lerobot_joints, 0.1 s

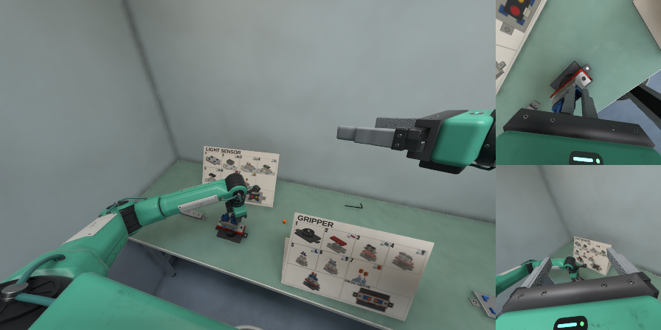R joints 70 38 -20 142 -107 86 45, 437 -104 1506, 64 70 -32, 71 -69 -11, 110. L joints 46 37 -63 107 -124 96 3, 522 173 992, 1 1 -100, -82 -57 -1, 14. Torso joints 835. Base. Head 15 40. Camera 138 22 1636, 74 20 -64, 26 -96 0
{"right_j1.pos": 69.6, "right_j2.pos": 37.5, "right_j3.pos": -20.5, "right_j4.pos": 141.9, "right_j5.pos": -107.5, "right_j6.pos": 86.1, "right_j7.pos": 45.5, "right_grip.pos": 100, "left_j1.pos": 45.7, "left_j2.pos": 37.5, "left_j3.pos": -62.8, "left_j4.pos": 106.7, "left_j5.pos": -124.0, "left_j6.pos": 96.2, "left_j7.pos": 3.4, "left_grip.pos": 12, "t1.pos": 834.9, "forward.pos": 0.0, "left.pos": 0.0, "turn_left.pos": 0.0, "pan.pos": 15.3, "tilt.pos": 39.5}

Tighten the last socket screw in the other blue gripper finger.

{"right_j1.pos": 69.6, "right_j2.pos": 37.5, "right_j3.pos": -20.5, "right_j4.pos": 141.9, "right_j5.pos": -107.5, "right_j6.pos": 86.1, "right_j7.pos": 45.4, "right_grip.pos": 100, "left_j1.pos": 48.0, "left_j2.pos": 38.3, "left_j3.pos": -66.2, "left_j4.pos": 106.7, "left_j5.pos": -122.5, "left_j6.pos": 94.4, "left_j7.pos": -12.8, "left_grip.pos": 0, "t1.pos": 834.9, "forward.pos": -0.1, "left.pos": 0.0, "turn_left.pos": 0.0, "pan.pos": 15.3, "tilt.pos": 39.5}
